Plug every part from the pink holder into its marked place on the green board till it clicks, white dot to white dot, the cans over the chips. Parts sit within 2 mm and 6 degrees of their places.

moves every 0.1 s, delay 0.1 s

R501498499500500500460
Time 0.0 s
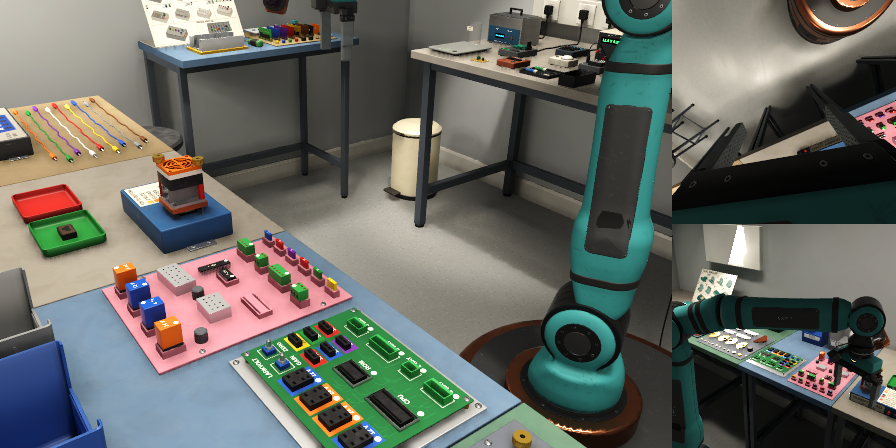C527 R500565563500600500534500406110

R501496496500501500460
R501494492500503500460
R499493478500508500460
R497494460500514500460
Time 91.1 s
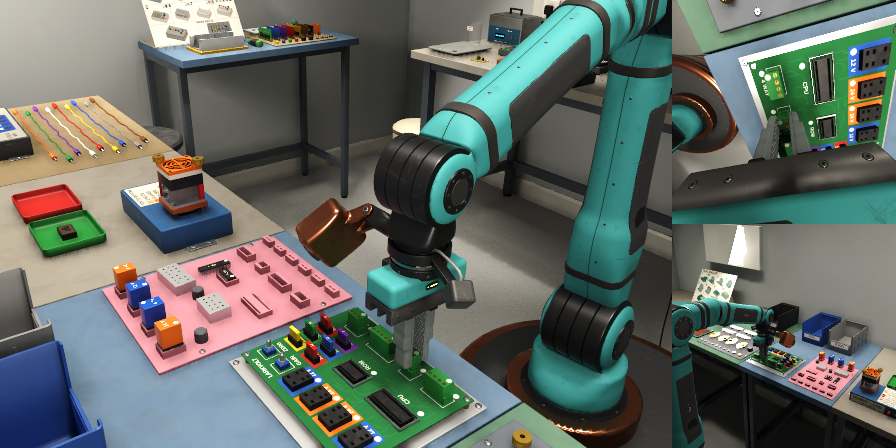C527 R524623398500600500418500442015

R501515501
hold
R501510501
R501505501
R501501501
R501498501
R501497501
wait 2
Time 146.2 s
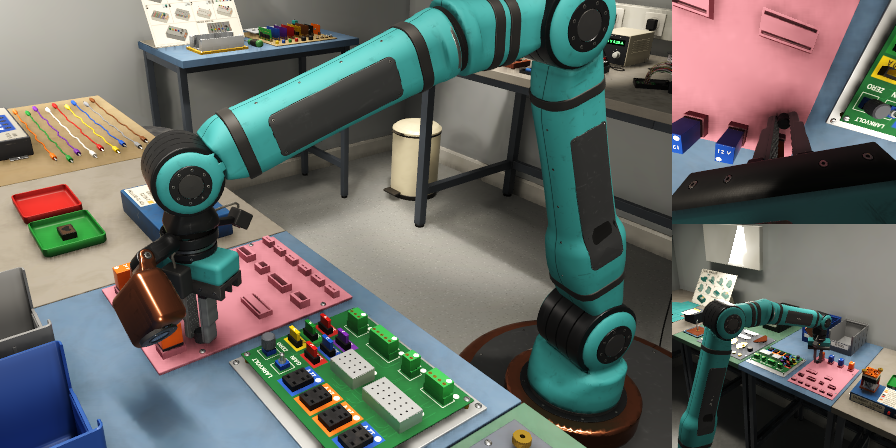C527 R456628418500600500591500458016

R501469500
R502459500500499500500
R508462497500493500500
R516473492500484500500
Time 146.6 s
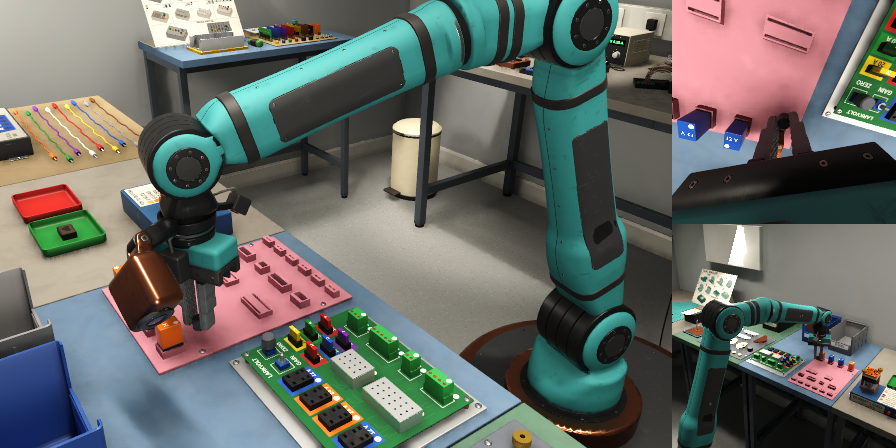C527 R456621418500600500591500458016

R530487484500469500500
R543495476500456500500
R553498470500445500500
R557499468500441499500
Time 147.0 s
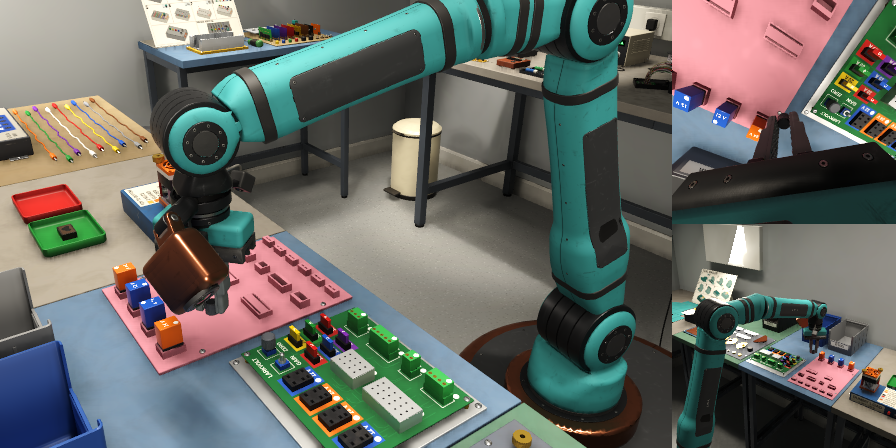C527 R463614413499600500599501485016

R552504471500446499500
R544509476500455499500
R529513484500470499500
R517512492500483499500
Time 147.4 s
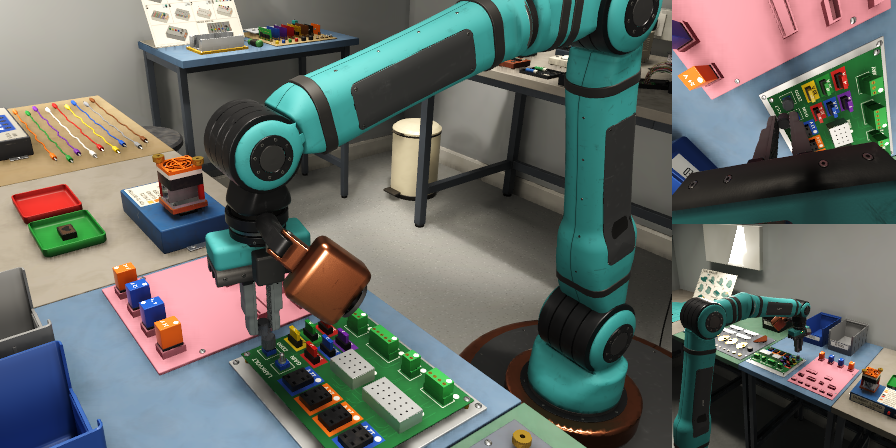C527 R480615404499600500589501545016

R506509497
R502505500
hold
R501500501
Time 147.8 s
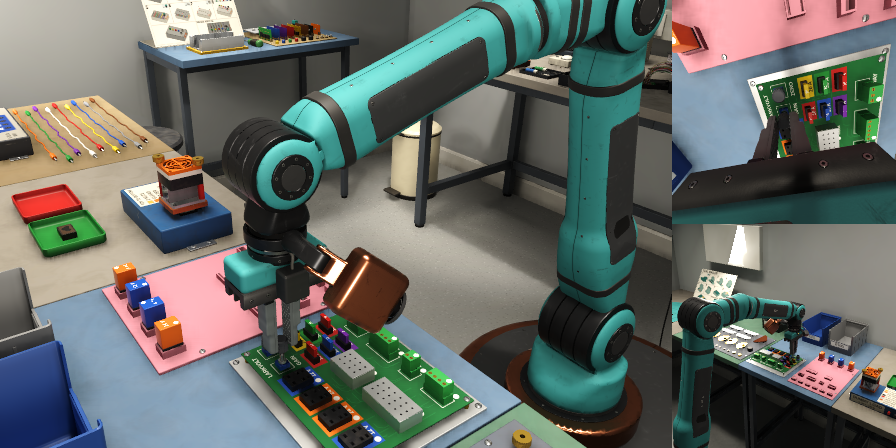C527 R484619401500600500582500558016

hold
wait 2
R501500500
R501502500
R501504500
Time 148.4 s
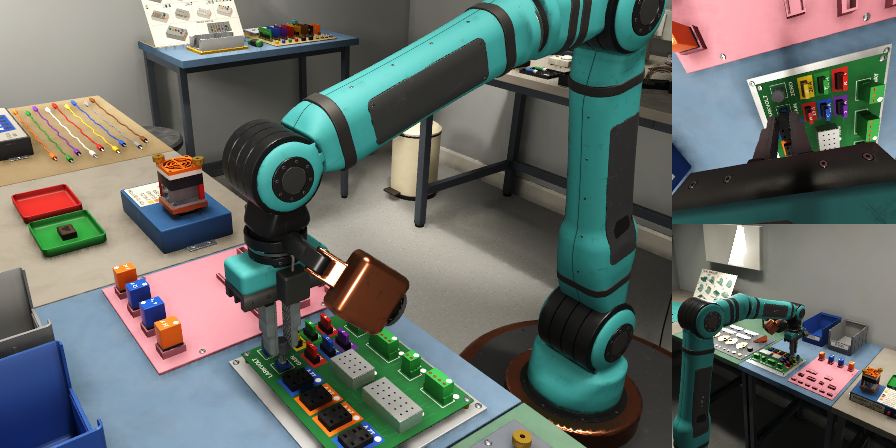C527 R484620401500600500582500558016

R501507501
R501508501
R501510501
R500510501
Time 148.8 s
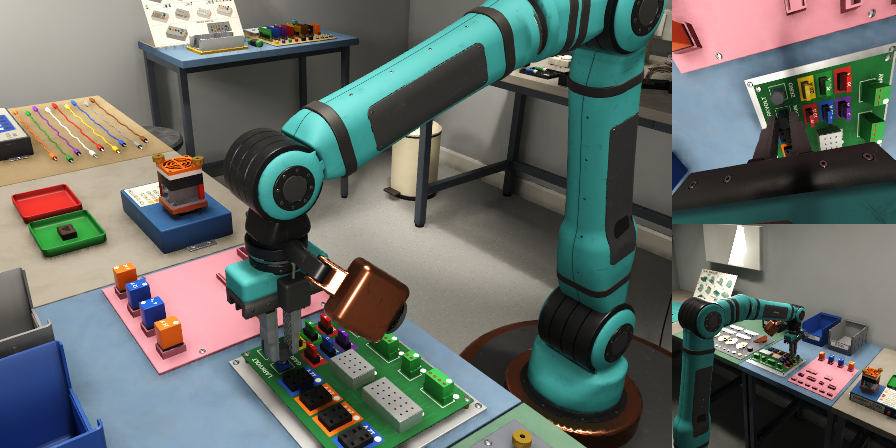C527 R484622401500600500582500558016

R500511501
R500514501
R500515501
hold
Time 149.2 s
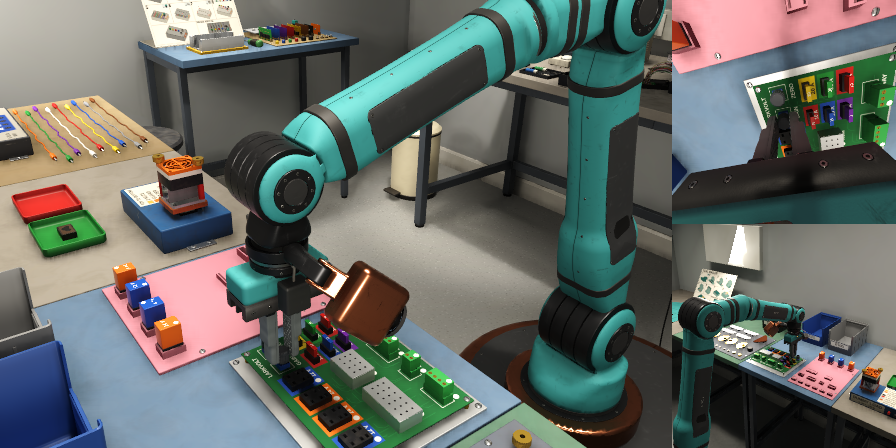C527 R484623401500600500582500558016

R501509501
R501504501
R501501501
R501498501
R501497501
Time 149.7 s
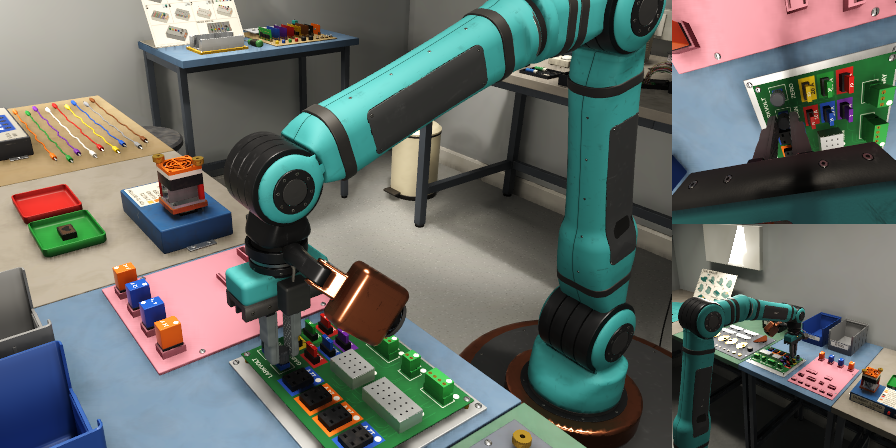C527 R484623401500600500582500558016

hold
hold
R501497501500500500510
hold
hold
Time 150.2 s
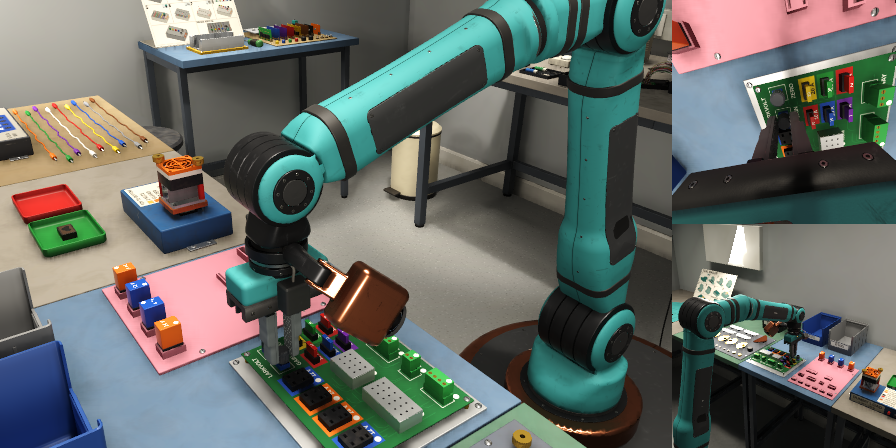C527 R484623401500600500582500558026

hold
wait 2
R500497501
R500491501
R498484501
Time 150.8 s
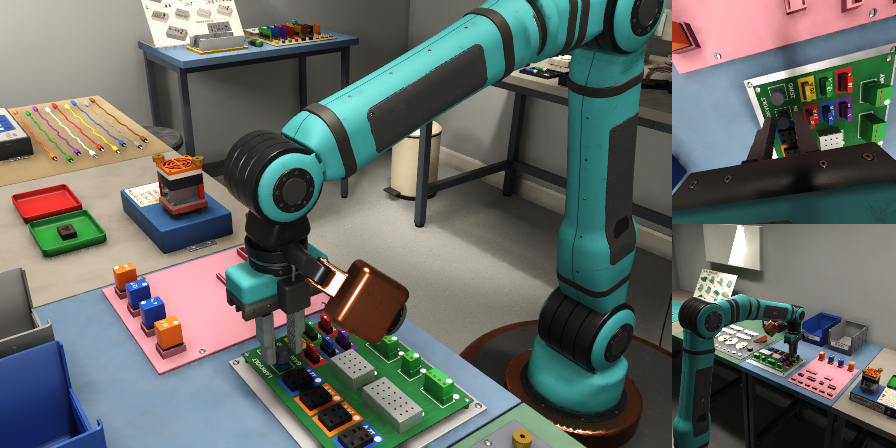C527 R484622401500600500582500558026

R492478503
R481477506
R462483512
R445490517
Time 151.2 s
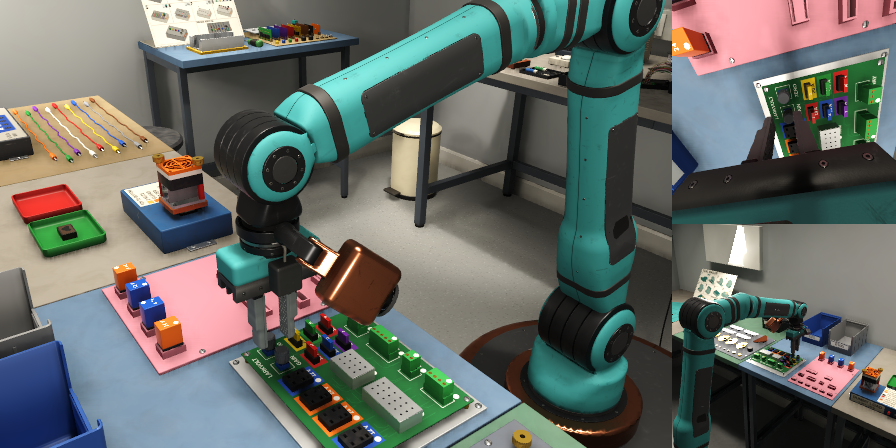C527 R481616402500600500582500558026

R433496521
R429499522500500501511
R434500521
R444501517500500501500
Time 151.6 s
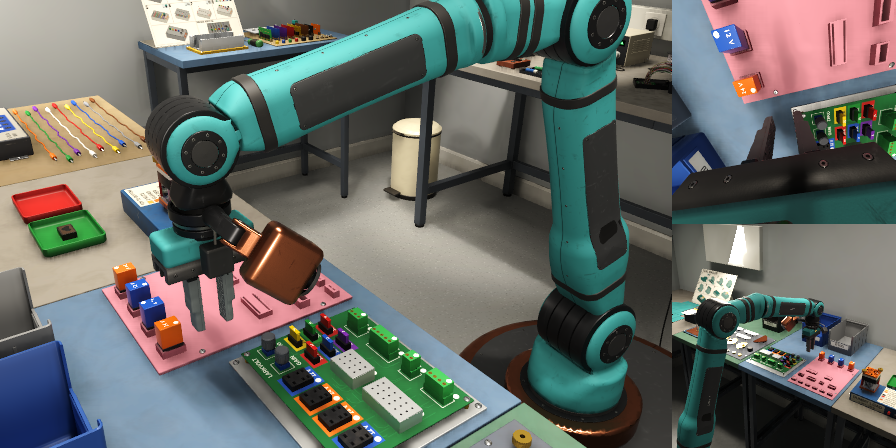C527 R460615408500600500582500558036

R462503512
R479503507
R492503503
hold
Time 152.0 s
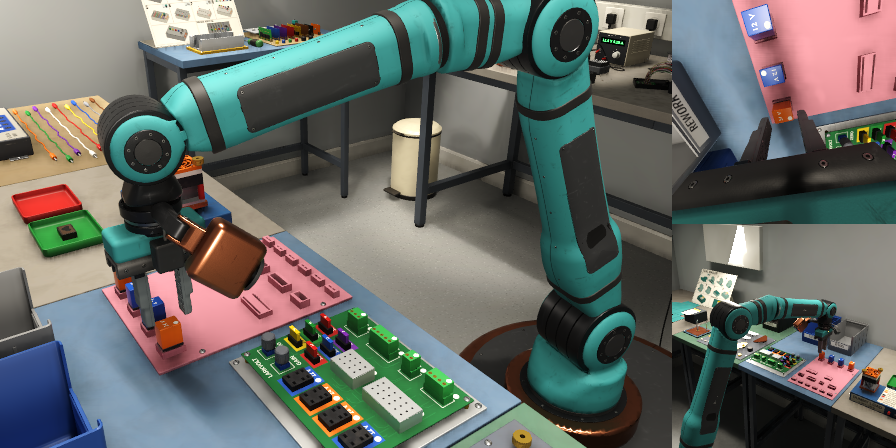C527 R447616412500600500582500558037

hold
R501500501
hold
hold
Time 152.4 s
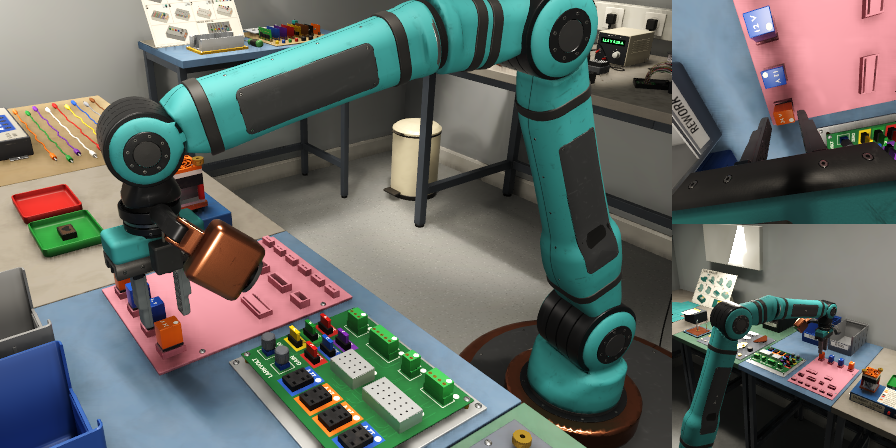C527 R447616412500600500582500558037

hold
R501501500
R501504500
R501509500
R501512500
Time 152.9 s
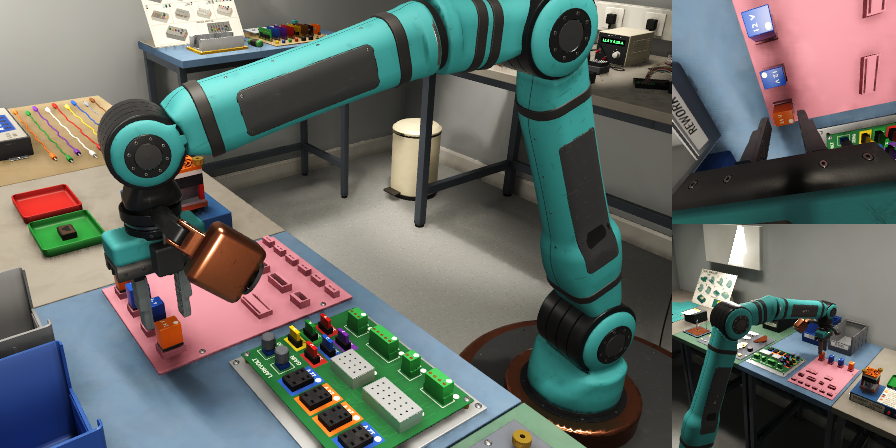C527 R447617412500600500582500558037

R501513501
R501512501
R501509501
R500506500
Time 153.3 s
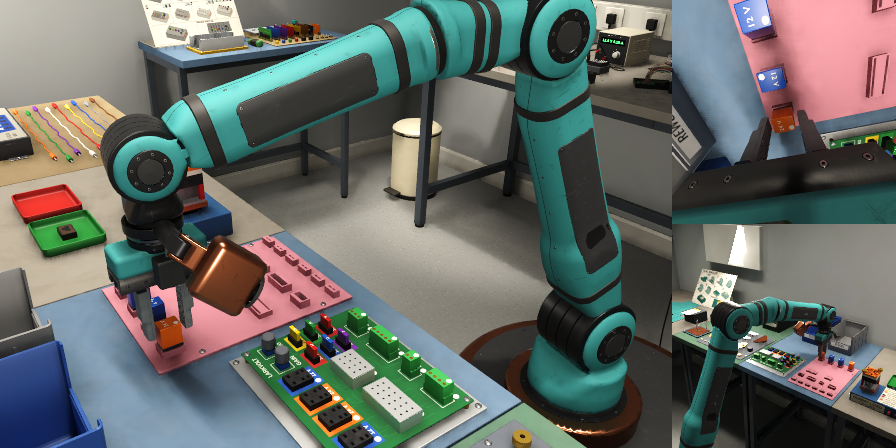C527 R447622412500600500582500558037

hold
hold
R501499501500500500463
R501499501
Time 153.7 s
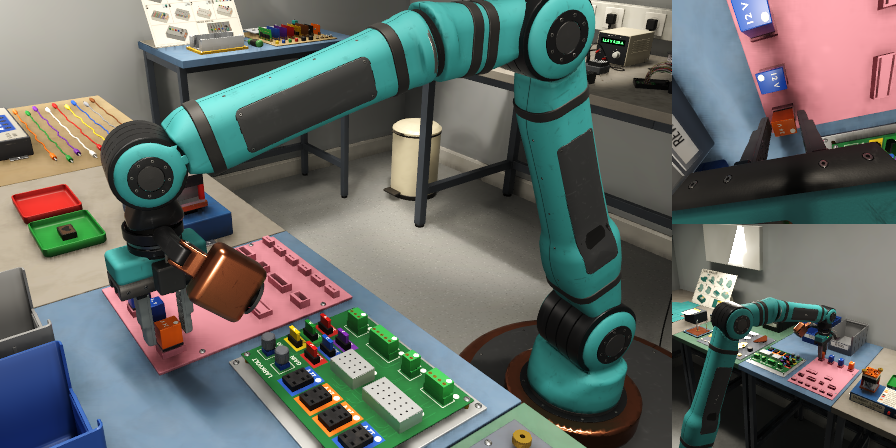C527 R447623412500600500582500558035

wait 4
R501492500
R503483499
R512471495
R523464489
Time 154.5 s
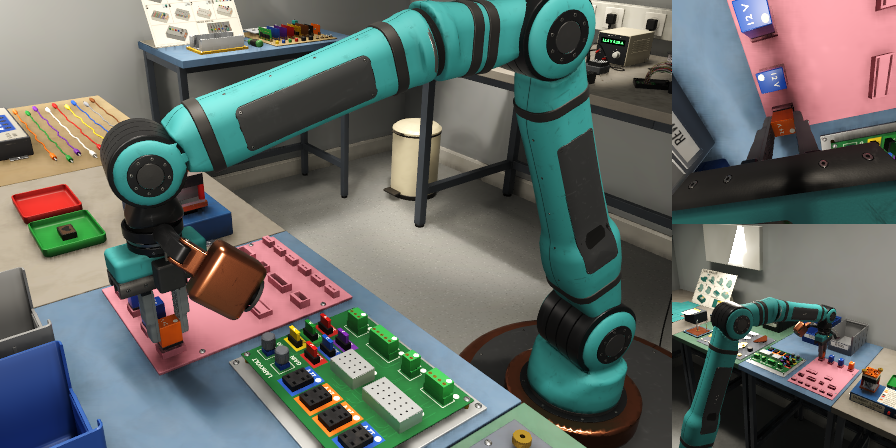C527 R447622412500600500582500558026

R541470479
R555481471
R566493466
R571497463
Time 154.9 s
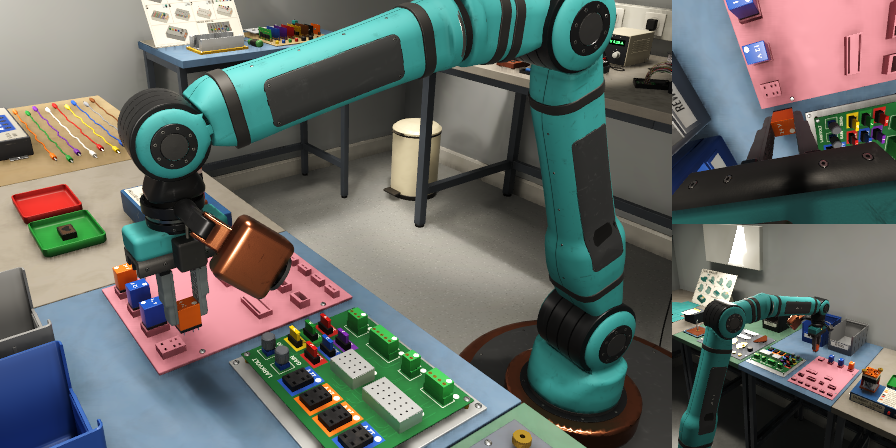C527 R457612407500600501582500558026

R572499462
R571500463
R564506467
R554512473
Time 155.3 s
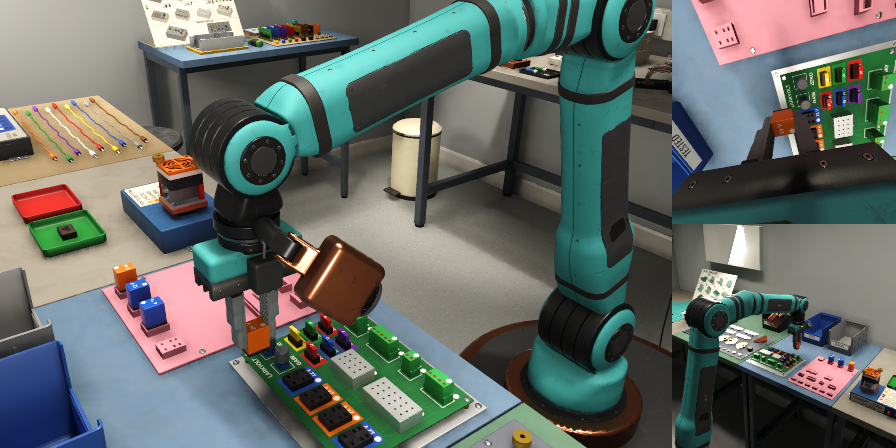C527 R480612394499600501582500558026

R537516482
R521515490
R509510496
R503506499
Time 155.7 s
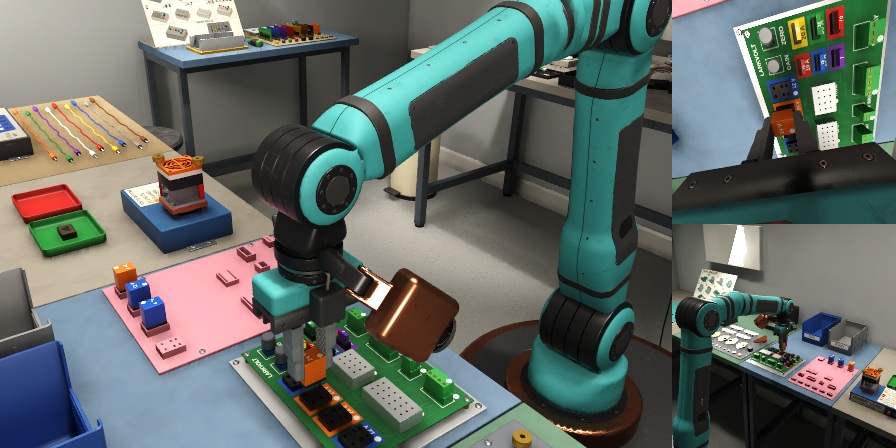C527 R494617387500600501582500558026

hold
hold
hold
hold
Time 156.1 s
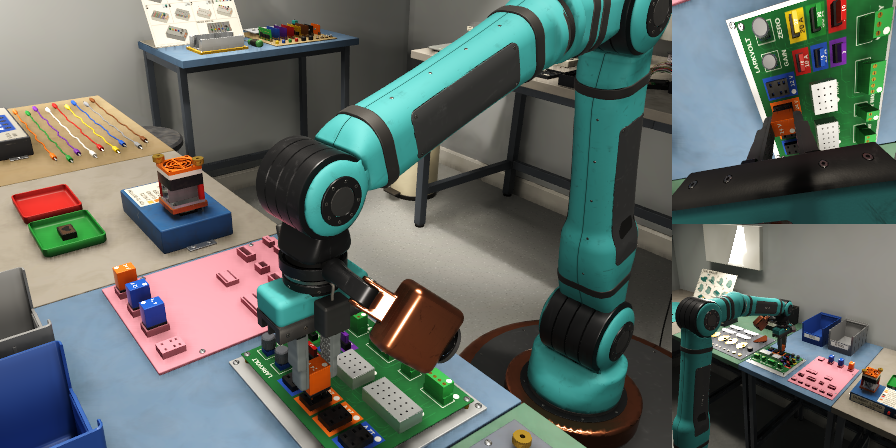C527 R495619386500600500582500558026

hold
R501500501
R501502501
R501504501
R500506501
R500509501
R500512501
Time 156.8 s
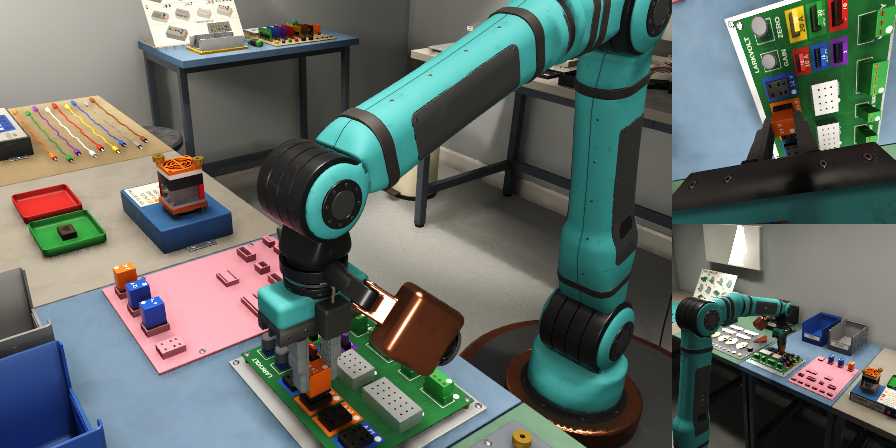C527 R495620386500600500582500558026

R500515501
R500518501
R500521501
R500520501
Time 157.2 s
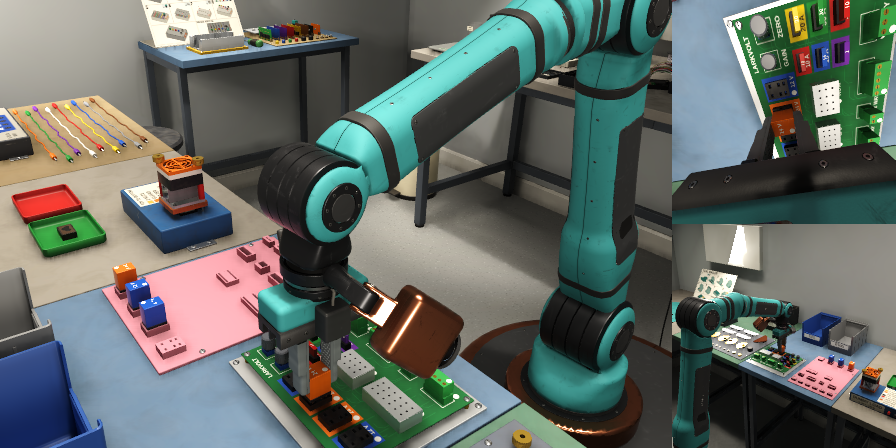C527 R495621386500600500582500558026

R500517501
R500512501
R500506501
R500501501
R501498501
R501497501
hold
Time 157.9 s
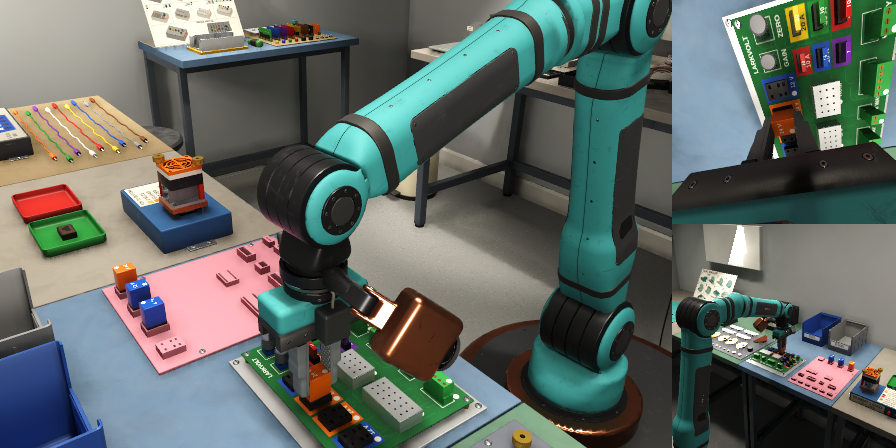C527 R495621386500600500582500558026

hold
R500497501500500500511
hold
hold
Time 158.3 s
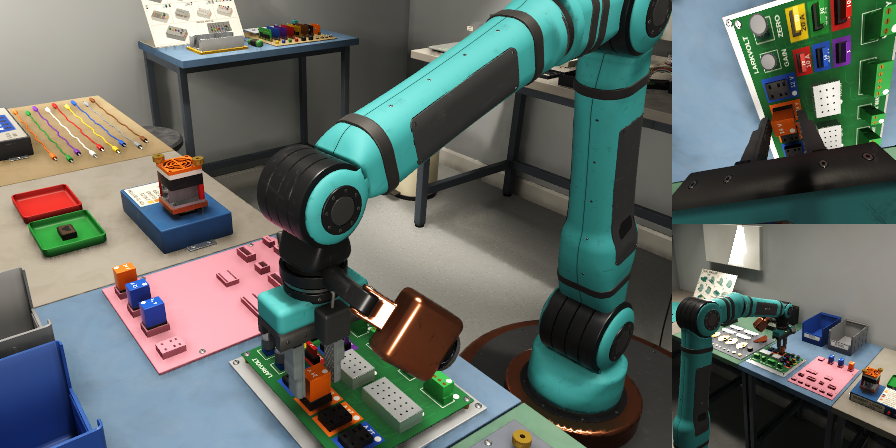C527 R495621386500600500582500558037

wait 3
R501497501
R501490501
R500483502
R496479505
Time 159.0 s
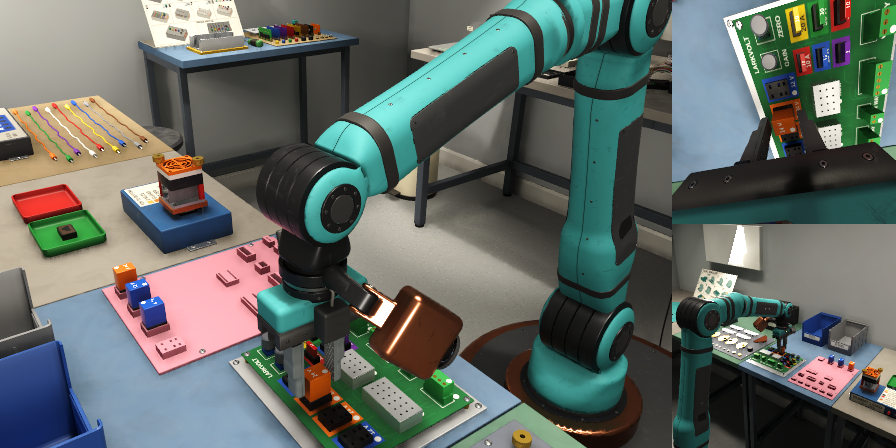C527 R495620386500600500582500558037

R489480510
R473485521
R458492533
R444497543
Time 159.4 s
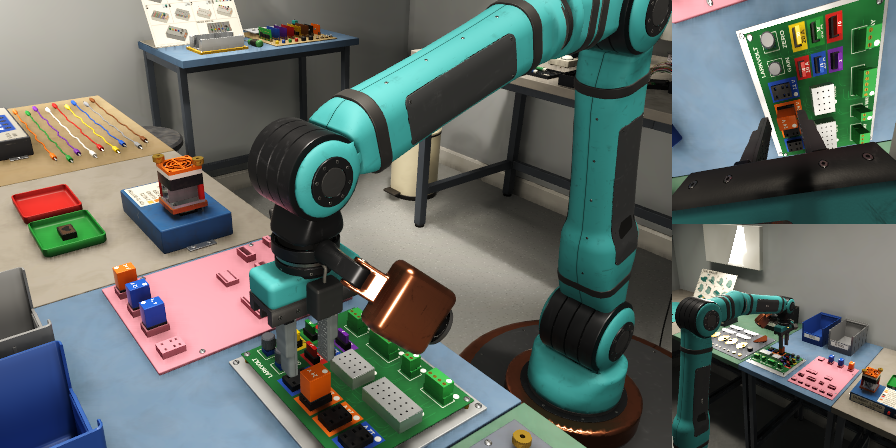C527 R492614388500600500582500558037

R437498549
R434498552
R433498553
R433499553
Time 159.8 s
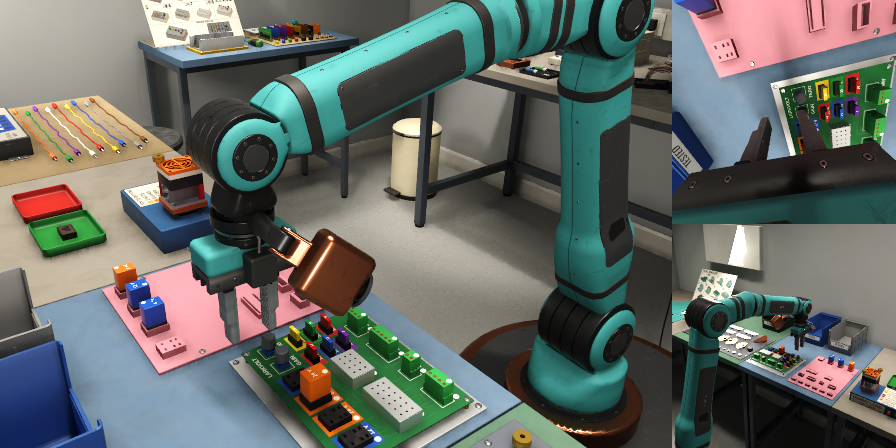C527 R473613403500600500582500558037

R433499553
R432498553
R433499552
R439501547
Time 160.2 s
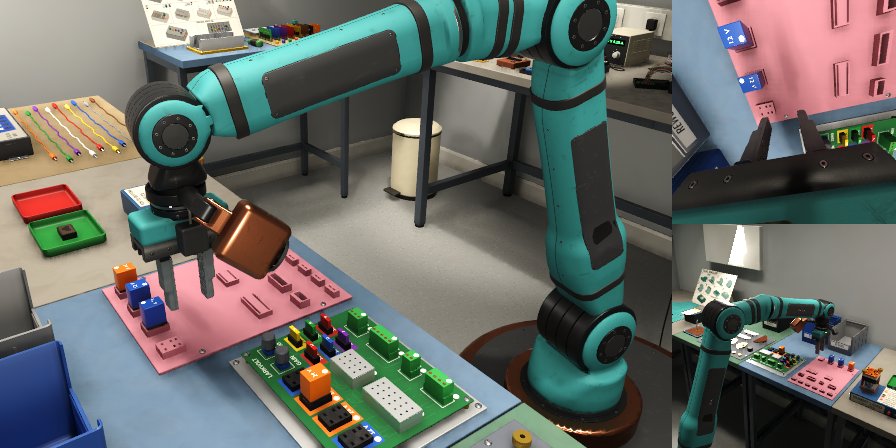C527 R451613420500600500582500558037

R448504540
R465506528
R480507517
R492505507
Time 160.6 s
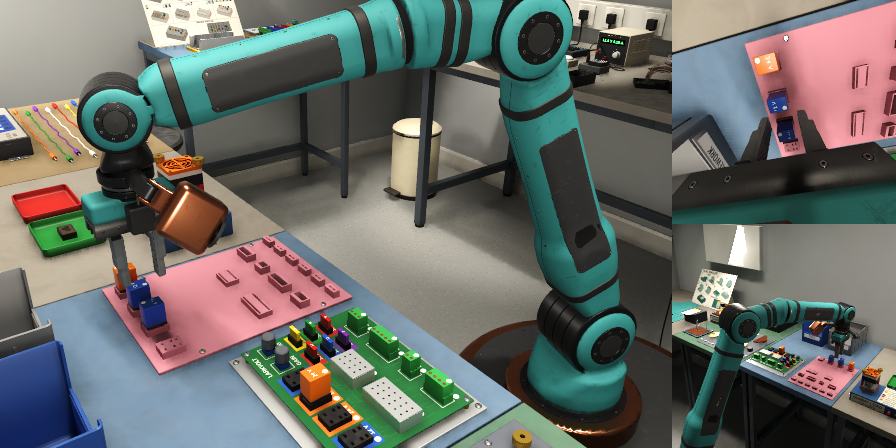C527 R433615433501600500582500558037

R498503502
R500502500
hold
hold
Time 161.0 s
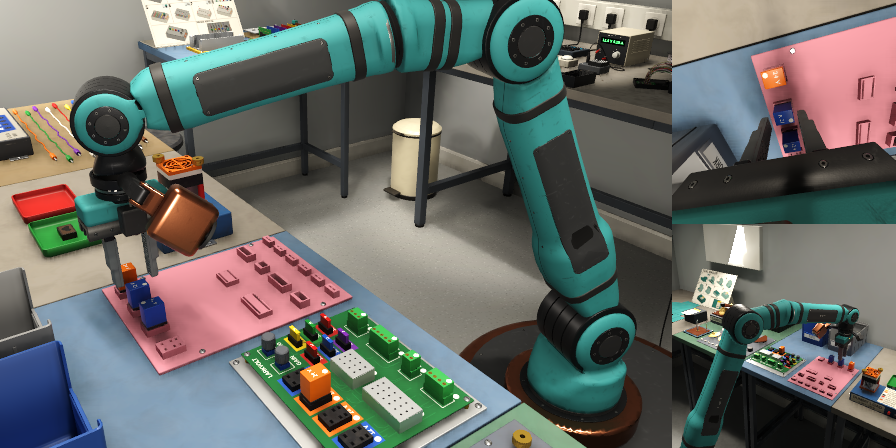C527 R431616435500600500582500558037

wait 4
R501498499
hold
hold
R501501500
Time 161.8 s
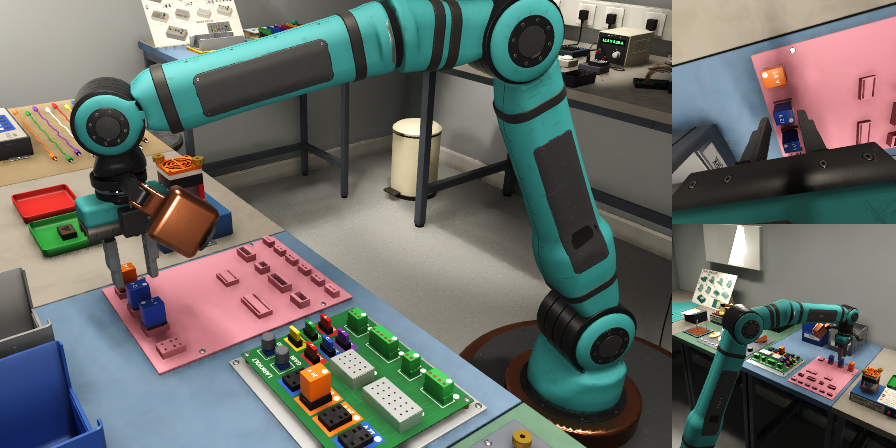C527 R431616435500600500582500558037

R502505500
R502509500
R501512500
R501513500
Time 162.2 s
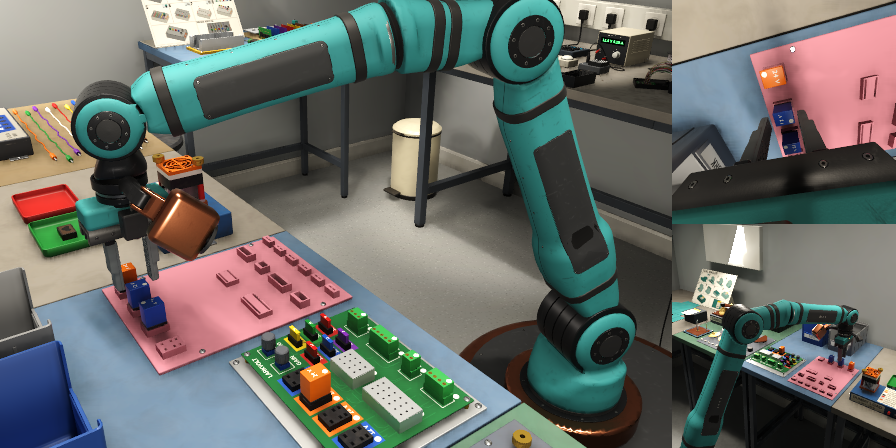C527 R431618435500600500582500558037

R500512500
R501509500
R501505500
hold
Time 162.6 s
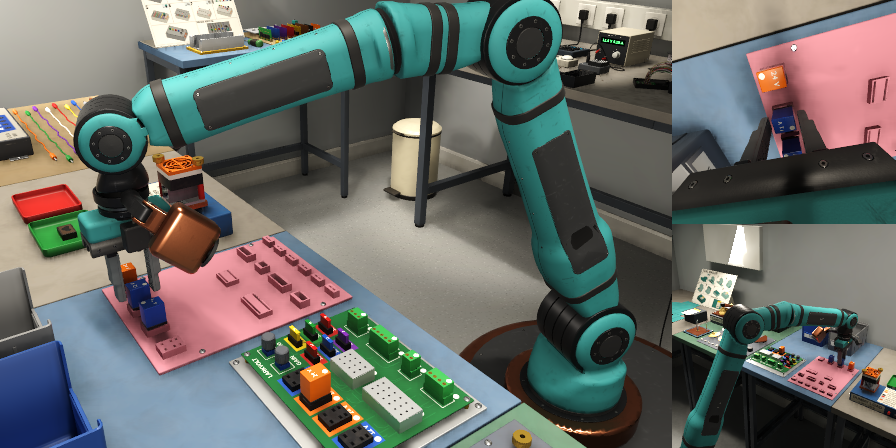C527 R431622435500600500582500558037

R501500500
R501499501500500500462
hold
hold
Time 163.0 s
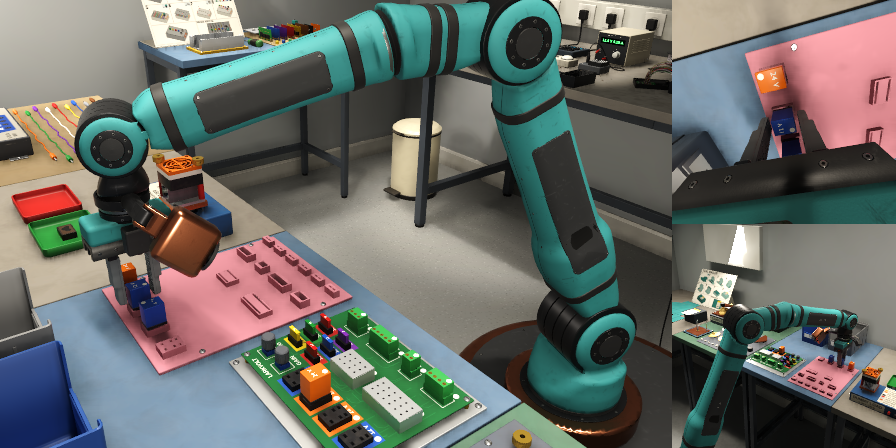C527 R431623435500600500582500558031

R501499500
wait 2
R501491500
R503482498
R512465493
R523454485
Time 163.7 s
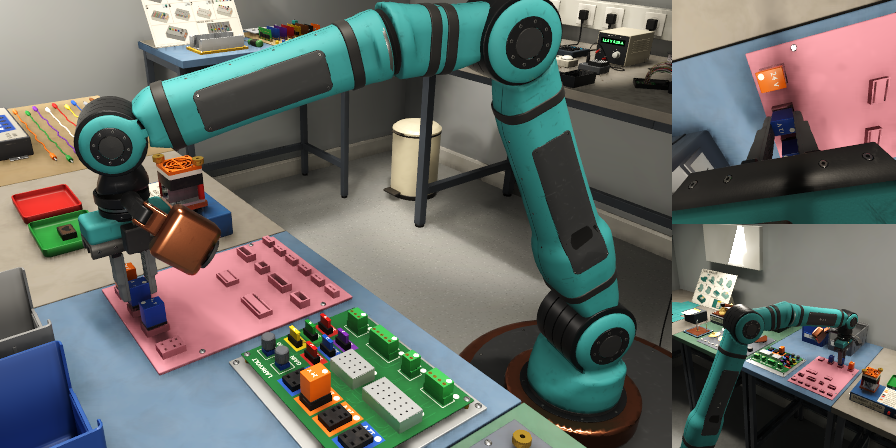C527 R431622435500600500582500558026

R540458473
R554471462
R565487455
R570494452
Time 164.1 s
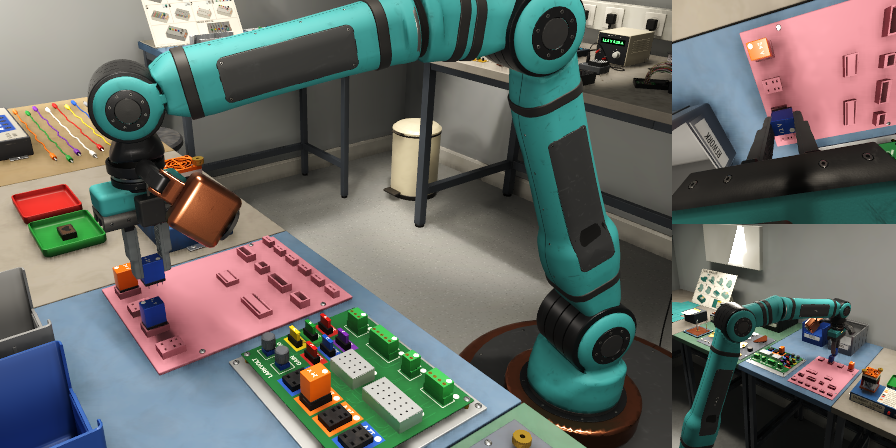C527 R441609428500600500582500558026

R571498452
R571499452
R571499452
R569499452
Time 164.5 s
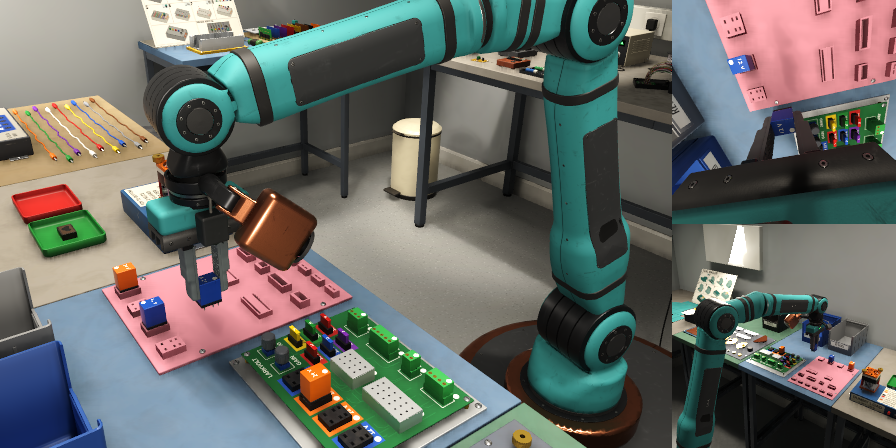C527 R463608412500600501582500558026

R564500457
R554503463
R538514475
R522524486
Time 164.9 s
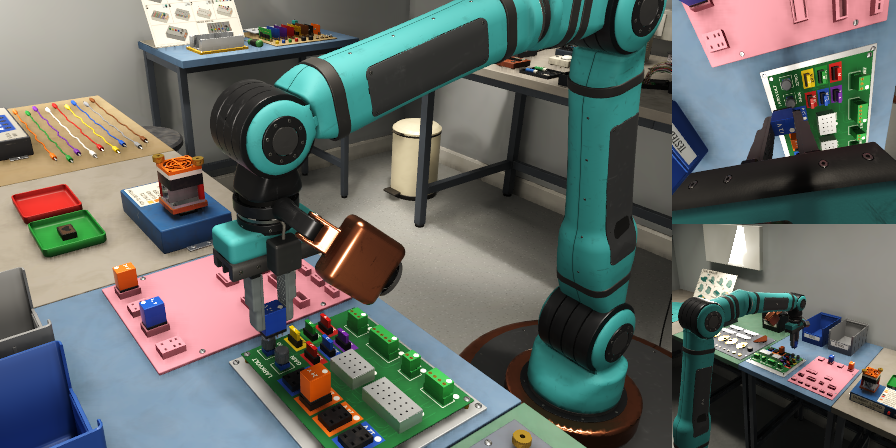C527 R484608397499600501582500558026

R509528494
R503523499
R501514500
R501507501
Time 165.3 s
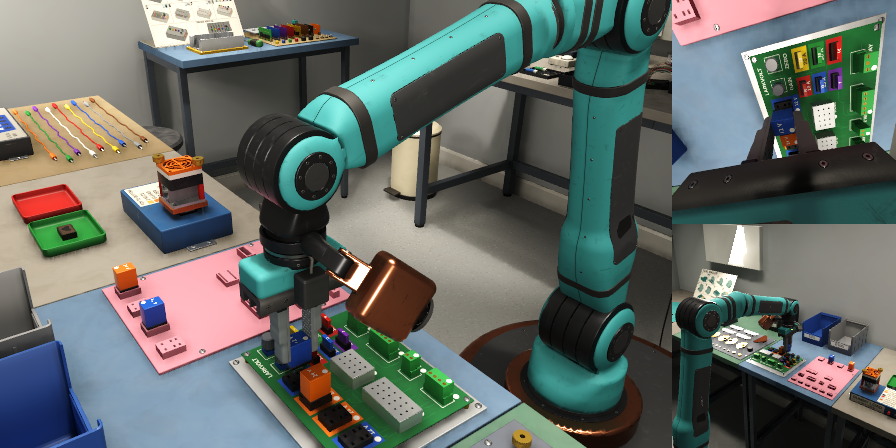C527 R490616394500600500582500558026

hold
hold
hold
hold
hold
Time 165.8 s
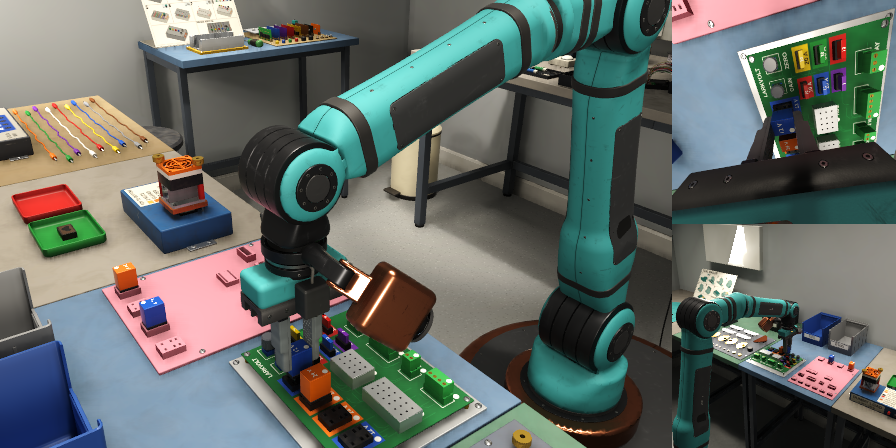C527 R490618393500600500582500558026

hold
R500499502
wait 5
R501500501
R501502501
R501504501
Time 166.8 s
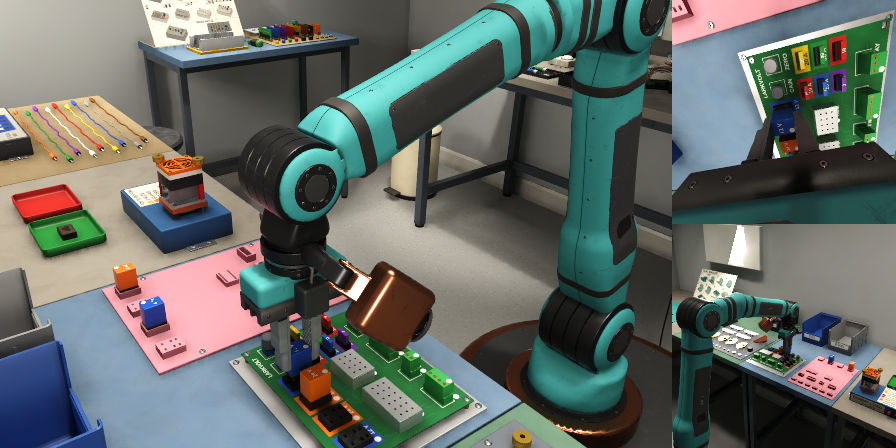C527 R490619394500600500582500558026

R501506500
R501509501
R501511501
R501514501
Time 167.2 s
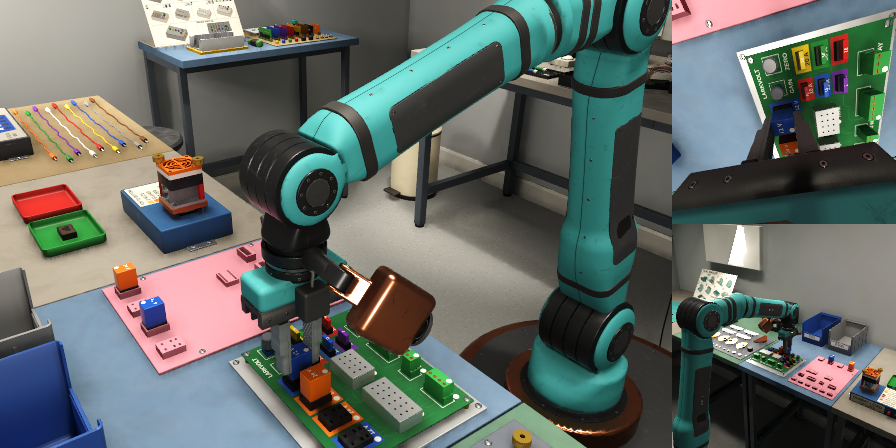C527 R490620394500600500582500558026

R500517501
R500520501
R500518501
R501517501
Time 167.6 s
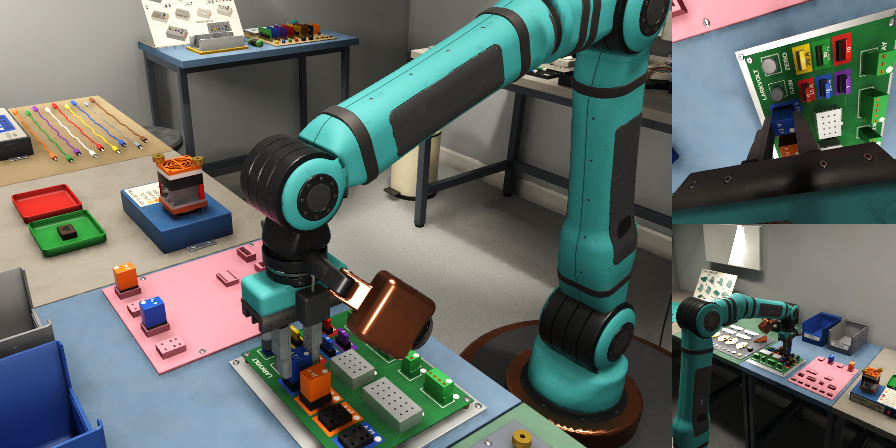C527 R490621394500600500582500558026

R501511501
R501505501
R501501501
R501498501
R501497501
hold
